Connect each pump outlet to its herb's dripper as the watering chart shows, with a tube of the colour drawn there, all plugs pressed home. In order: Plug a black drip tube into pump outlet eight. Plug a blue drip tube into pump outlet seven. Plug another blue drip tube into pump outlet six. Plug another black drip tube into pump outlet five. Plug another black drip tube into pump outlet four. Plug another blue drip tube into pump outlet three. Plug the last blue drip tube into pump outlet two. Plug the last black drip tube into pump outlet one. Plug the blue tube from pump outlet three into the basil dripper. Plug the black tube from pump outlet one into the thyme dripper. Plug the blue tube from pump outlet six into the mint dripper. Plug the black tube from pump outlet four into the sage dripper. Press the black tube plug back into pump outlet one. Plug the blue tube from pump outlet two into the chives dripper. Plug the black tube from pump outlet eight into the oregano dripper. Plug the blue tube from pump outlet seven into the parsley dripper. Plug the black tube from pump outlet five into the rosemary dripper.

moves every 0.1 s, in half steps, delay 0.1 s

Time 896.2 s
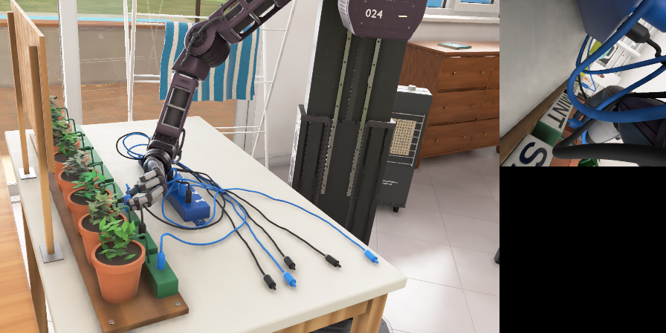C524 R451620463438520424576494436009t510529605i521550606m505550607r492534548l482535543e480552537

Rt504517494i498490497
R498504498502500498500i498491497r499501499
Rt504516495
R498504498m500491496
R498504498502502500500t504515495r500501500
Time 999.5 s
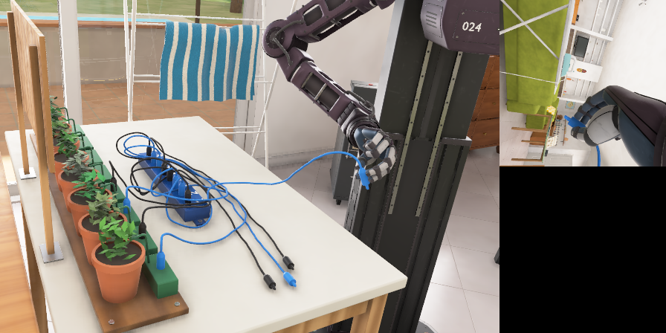C524 R559586445451534420574468441009t513529604i520551605m506551605r492535549l482534545e522543536

R472500476502472530500t501511496i499493498m499494498r500501498
R468500472502474530500t501514495i499493498m499493497l500500499
R462500468500474530500t501516495i499492498
R460500466502474528500t501515495
R460500468502478524500t501514495
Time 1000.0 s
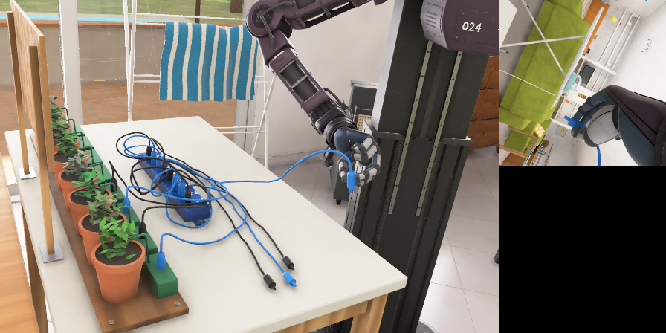C524 R550586438464523410591491461009t513529604i520550605m505551605r492536547l482535543e512532526

R466500472502484520500t501510497i499494498m500495498
R480500482502490512500t500508498i499496499m500496499
Rt500505498i499497499m500497499
R502498498500500502500t500504499i499498499m499498499r500499501l500500501
Rt500503499r500499502l500500502
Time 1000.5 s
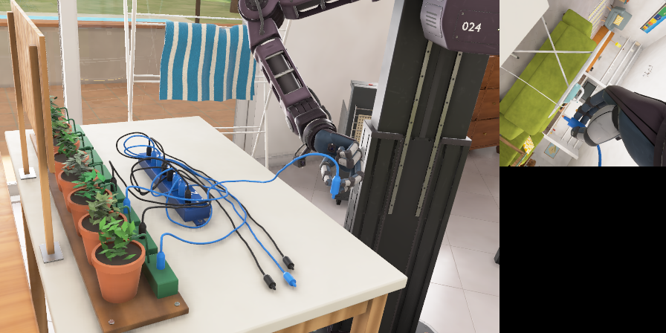C524 R545586433471520407596502471010t513528604i520550606m506551605r492536547l482535543e509528521

R502500500i500499499m500499499r500499503l501499503
Rt500504499r500499503
Rt501509497i500496499m500497499 B499498499
Rt501512496i499494498m500495498r500500499l500500499 B497492497
Rt502516495i498492498m499493498 B493484493
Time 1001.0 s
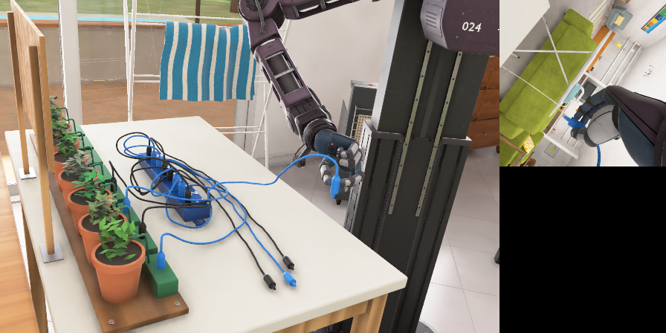C524 R544585434470520407595502470010t513529604i520551605m506551605r492535551l482534546e508528522

Rm499492497r500500498l500500498 B489476489
Rt501514495r500501498l500501498 B486468485
Rt501511496i499493498m500494497 B484461483
Rt500508497i500495498m500496498 B481456480
Rt500506498i500496499m500497499 B478452478
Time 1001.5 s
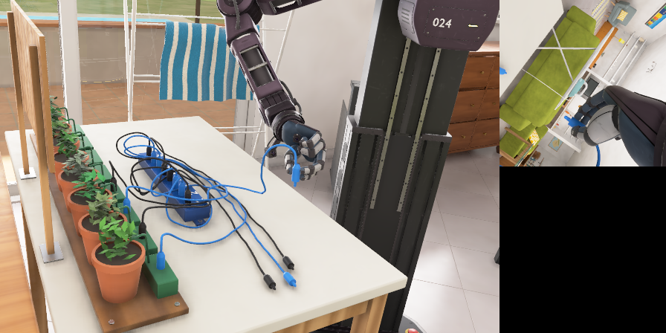C524 R523586445465520408594502465009t513529604i519550606m505550605r492536548l482535543e490528537

Rt500505498i500498499m500498499l500500501 B476447476
Rt500504499m500499500r500500501 B476446476
Rr500499502l500499502 B475443474
Rt500507498i500496499m500497499 B475443474
Rt500511497i499495499m500495498 B476446475
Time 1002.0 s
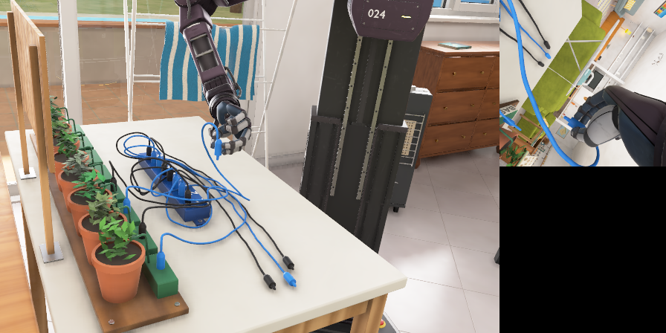C524 R490585466458520412590502457010t513528604i520551605m505551605r492535549l482534544e467528558

Rt500510497r499501499l500501499 B477448477
Rt500509497 B479452478
Rt500506498i500496498m500496498 B481458481
Rt500504499i500497499m500497499 B484463483
Rt500503499i500498499m500498499r500499501l501499501 B487470486
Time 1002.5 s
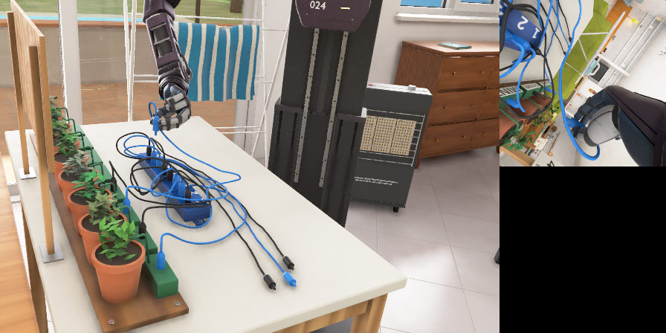C524 R455586493450520416586502449009t513529604i520550605m506551605r491536549l481535544e440528588

Rt500505499 B490478490
B494486494
Rt501507498m500497499 B498494497
hold
Rt500506498
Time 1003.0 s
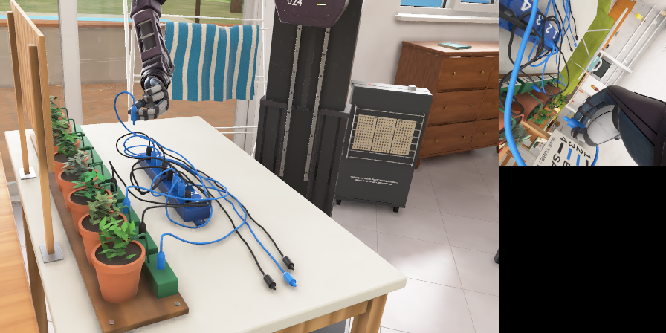C524 R446585502447520417585502447010t513529604i520551605m506551605r491535550l482534545e434528595

hold
Ri499497499
Rt500507498i499496499m499496498
Rt501508497r500501499
Rt501509497m499495498l500501499
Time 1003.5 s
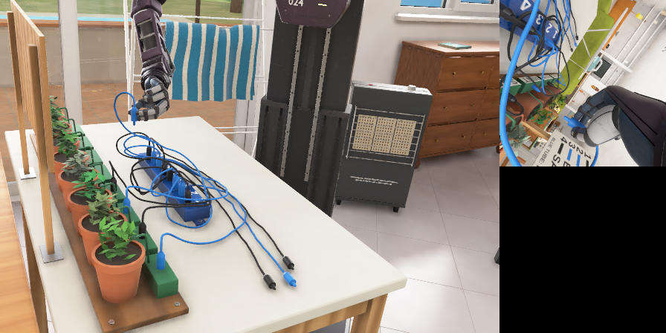C524 R446586501447520417585502447010t513529604i520551605m506551605r491535550l482534545e434528595

Rt501510497i499495499r500501498
Rt501512496i499494498m500494498l500501499
Rt501513496i499493498l500500499
R500500500t501511496i499494498l500500499
R484502504t500510497i500495499m500495498
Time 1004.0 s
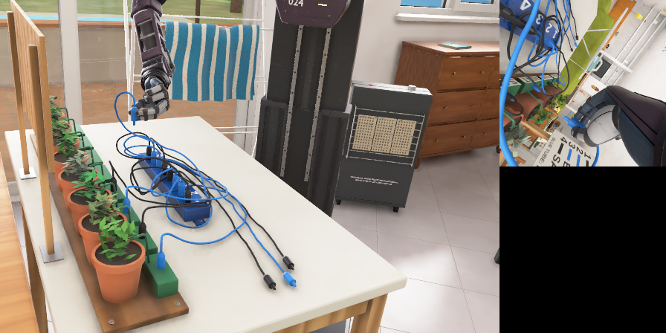C524 R446585501447520417585502447009t513529604i519550605m506550605r491536548l482535544e434528595

R462504510500502502500t500508498i500496499m500496498
R438516516498504506500t500506498i500497499m500497498
R428532517498506506500t500505499i499498499m499497499r500500501l501500501
R432552517500502502500t500504499m499498499r500499502l501499502
R444568514502498498500t500503499i500499499
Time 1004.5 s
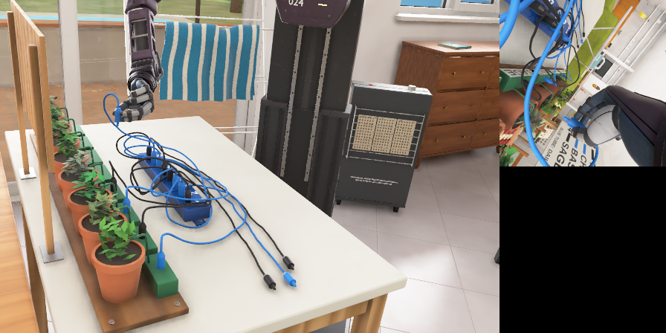C524 R433590505445517418583504445010t513528604i520550605m505551605r491536548l482535544e433527593

R464572510502498496500r500499502l500499502
R480568506502498496500t500504499r500500502l500500502
R492554502t500508498i499497500m500497499
R496540500t501513496i499494499m500495498r500500499l501500500
R500522500t501516494i499492498m500493497r500500498l500501498
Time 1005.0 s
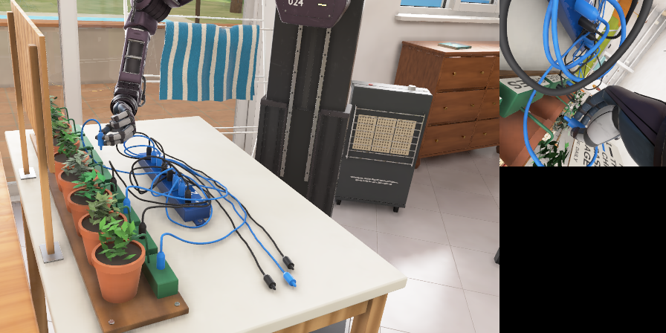C524 R426605507447519417585502447010t513528604i520551605m505551605r491535551l482534546e437537589

R502508500t500512496i499494498m500494498
Rt500509497i499495498m500495498r500501498
Rt500506499i499497499m500496499l500500499
Rt500504499m500497499
R502502500504500496500t500503499i500499500r500500501l501499501
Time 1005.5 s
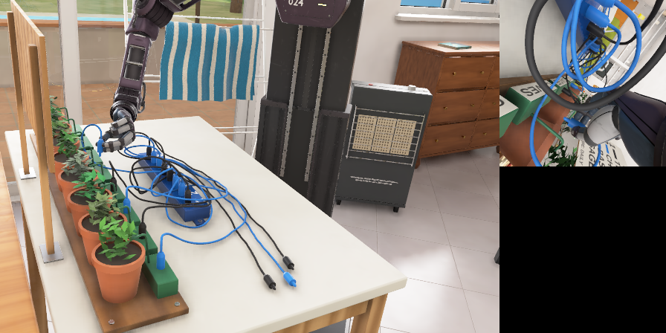C524 R425608507447520417584502447009t513529604i520550605m506551605r492536548l481535544e438540588

R502510502512500490500t500503499m500498499r500499502l501499502
R504520502516500490500t500502499r500499503
R504528502510500494500r500499503l500500502
R502530500l500500502
R502526500m500499500r500500502
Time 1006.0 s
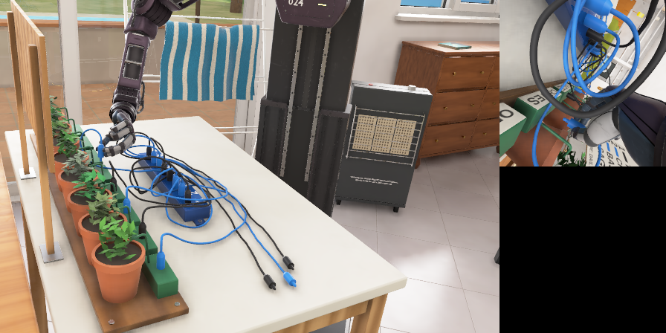C524 R426613508449529419585502447010t513528604i520550606m506551605r492534552l482534546e439541587

R502520498
R502514500t500504499m499498499
hold
R502502500
Rt500505499r500500499
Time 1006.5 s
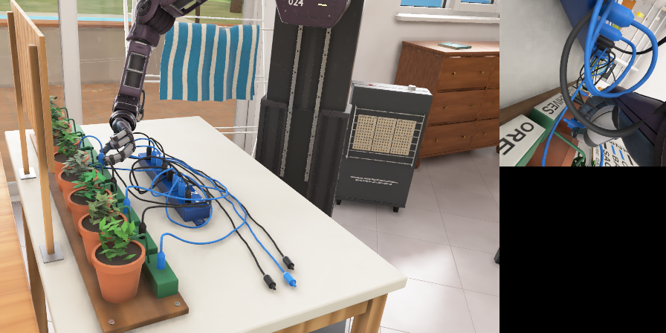C524 R426617508449529419585502447010t513528604i520550606m505551605r492535553l482534548e440544585

Rt500506499m500497499
Rl500500499
Rt500504499m500498499r500500499
R504500502t500503499
R506502504t500502499l501500500
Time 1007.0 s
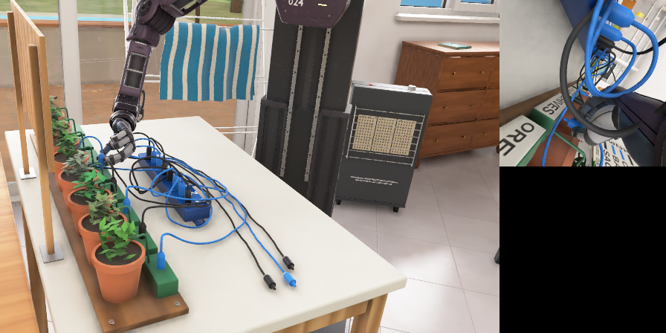C524 R426617508449529419585502447009t513529605i520550606m505551605r492535552l482534547e440544585

Rr500500501l501500501
R504504502i500499500m500499500
R502506500t500502500r500500502
R502506498t500504499m500498499
R500506498t500503499
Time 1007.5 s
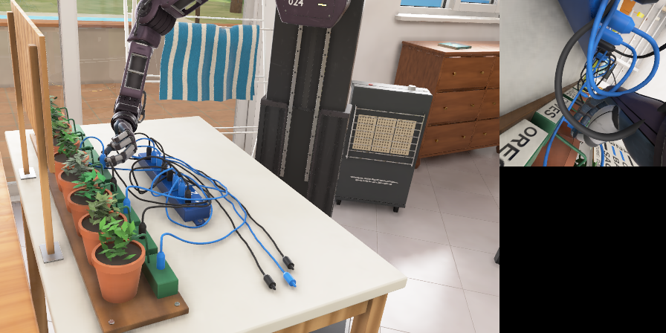C524 R426618508449529419585502447010t513528605i520550606m505551606r492535553l482533548e441545585

R502506498m500498499
R502506496t500501500
R502504496t500498501i500501500m500501501r500500502l500500501
R502504498
R502504498l500500501
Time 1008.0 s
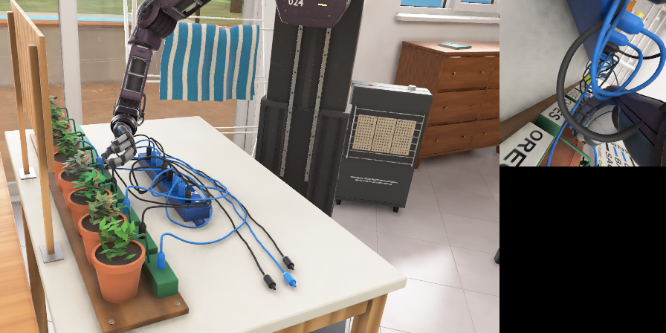C524 R426619508449529419585502447007t513530604i520549606m505549605r492534554l482533548e441546584

Rr500499501l500500501
hold
hold
Rl500499501
hold
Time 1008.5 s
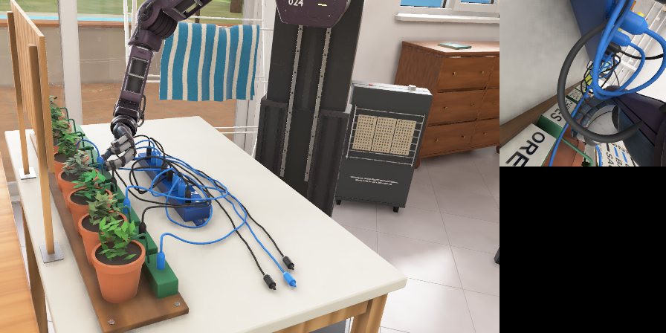C524 R426620507449529419585502447009t513529605i520550606m505550605r492534556l482533549e442546584

hold
R500498500
R500498502
R498498502
hold
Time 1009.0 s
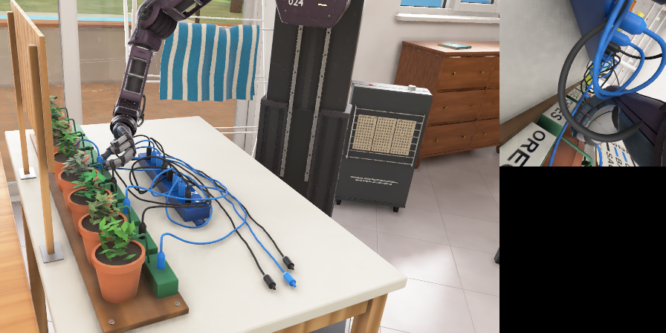C524 R426620508449529419585502447009t513529605i520550606m505550605r492533556l482532550e442546584

R500498500
hold
R500500500
hold
hold
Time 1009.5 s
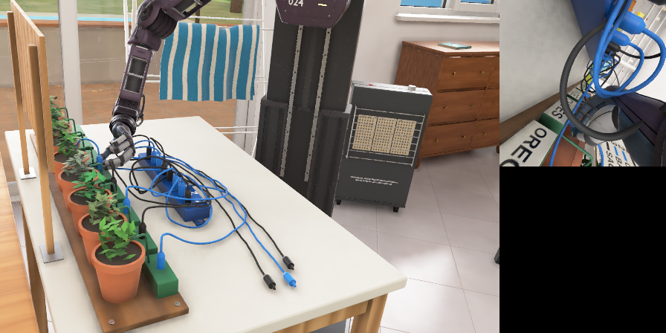C524 R425620508449529419585502447009t513529605i520550606m505550605r492533556l482532550e441546584

R504498500
hold
R504498502
R506500500
hold
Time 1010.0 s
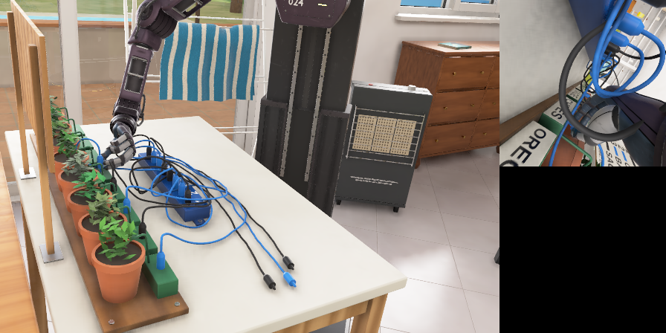C524 R426620508449529419585502447009t513529605i520550606m505550605r492533556l482532550e441546584

hold
R502498500
hold
hold
hold
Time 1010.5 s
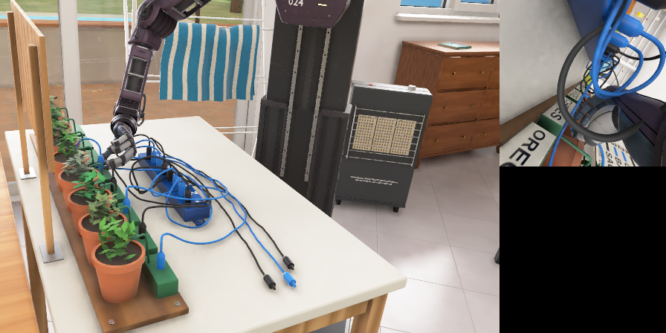C524 R426620508449529419585502447009t513529605i520550606m505550605r492533556l482532550e441546584

hold
hold
Ri498505500m499506500
Ri498507500m498508500
hold
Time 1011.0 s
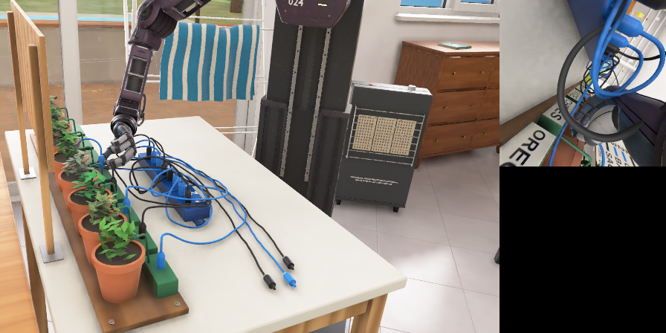C524 R426620508449529419585502447014t513529605i518554606m504555605r492533556l482532550e441546584

Rm499503500
hold
hold
hold
hold
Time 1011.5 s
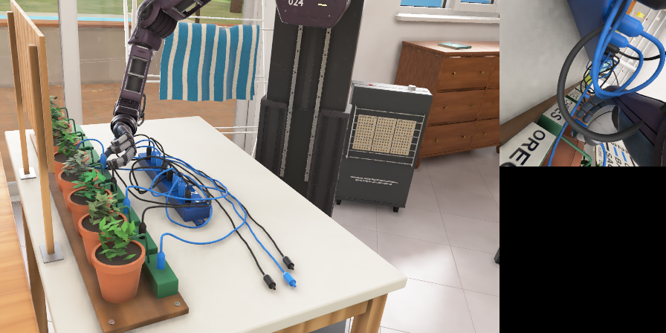C524 R426620508449529419585502447017t513528605i518557606m503558605r492533556l482532550e441546584

hold
hold
hold
hold
hold
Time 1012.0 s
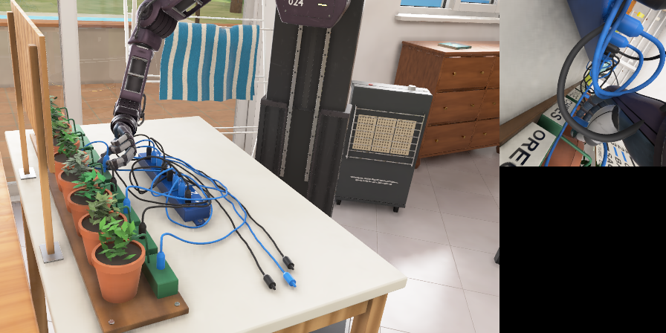C524 R426620508449529419585502447017t513528605i518557606m503558605r492533556l482532550e441546584

hold
hold
hold
hold
hold
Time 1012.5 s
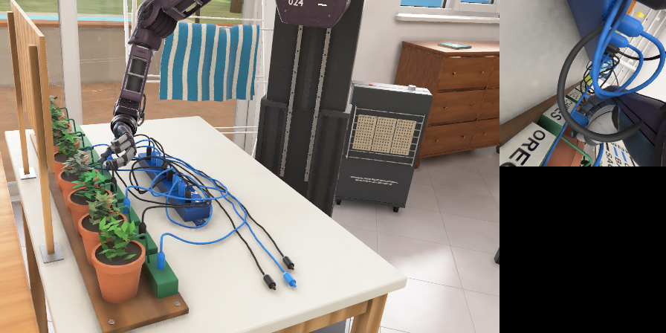C524 R426620508449529419585502447017t513528605i518557606m503558605r492533556l482532550e441546584

hold
hold
hold
hold
hold
